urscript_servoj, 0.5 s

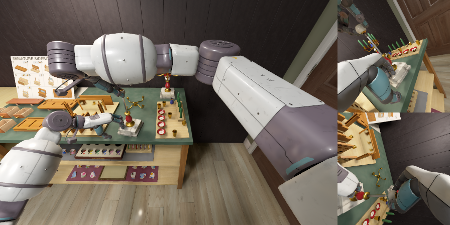R joints 122 20 -89 96 44 -111 55, 795 -40 261, 1 -60 -80, 100 -2 3, 17, tips 22 32 153, 23 83 155, 9 56 78. L joints 66 28 -31 94 78 -67 -40, 769 41 44, 11 -31 -94, -30 90 -33, 61, tips 22 -17 153, 30 -99 155, 6 -99 154. Torso joints 422. Base. Head -24 40. Camera 219 -35 565, 70 -32 -64, -41 -91 0
servoj([2.1286, 0.3476, -1.5548, 1.6778, 0.7660, -1.9307, 0.9531]) # right
rq_move(219) # right
set_thumb([0.022, 0.032, 0.153]) # right
set_index([0.023, 0.083, 0.155]) # right
set_middle([0.009, 0.056, 0.078]) # right
servoj([1.1480, 0.4903, -0.5484, 1.6355, 1.3657, -1.1665, -0.7046]) # left
rq_move(125) # left
set_thumb([0.022, -0.017, 0.153]) # left
set_index([0.030, -0.099, 0.155]) # left
set_middle([0.006, -0.099, 0.154]) # left
set_torso([0.422])
set_base([0.000, 0.000, 0.0000])
set_head([-0.4220, 0.6901])

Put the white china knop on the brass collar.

servoj([2.1724, 0.3478, -1.6285, 1.6753, 0.8231, -1.8818, 0.9983]) # right
rq_move(251) # right
set_thumb([0.023, 0.043, 0.151]) # right
set_index([0.024, 0.072, 0.152]) # right
servoj([1.1504, 0.4894, -0.5538, 1.6297, 1.3607, -1.1714, -0.7012]) # left
rq_move(127) # left
set_middle([0.006, -0.097, 0.155]) # left
